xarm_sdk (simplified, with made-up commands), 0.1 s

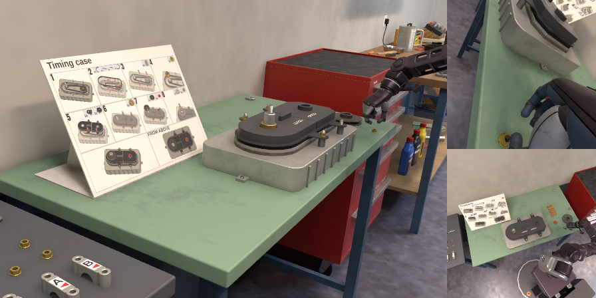R 233 -483 28, 0 1 -100, 74 67 1, 13, tips 14 22 90, 15 57 92, 6 37 62, -8 34 56, -18 33 50. Base. Camera 284 1150 455, 25 -91 -33, -96 -29 7
arm.set_servo_cartesian([233.3, -482.6, 27.7, 179.6, -0.2, 132.1])
arm.set_gripper_position(138)
arm.move_thumb(14.1, 21.5, 90.4)
arm.move_index(14.6, 57.5, 91.8)
arm.move_middle(5.6, 36.9, 62.1)
arm.move_ring(-8.2, 33.8, 55.6)
arm.move_little(-18.3, 33.1, 49.7)
base.move(0.0, 0.0, 0.0)

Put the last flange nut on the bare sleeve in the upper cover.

arm.set_servo_cartesian([229.4, -489.8, 18.9, 180.0, 0.0, 131.1])
arm.set_gripper_position(139)
arm.move_thumb(14.2, 21.3, 90.4)
arm.move_index(14.4, 56.9, 91.2)
arm.move_middle(5.6, 36.9, 61.9)
arm.move_ring(-8.2, 33.9, 54.7)
arm.move_little(-17.4, 32.5, 50.5)
base.move(0.3, 0.1, 0.0)
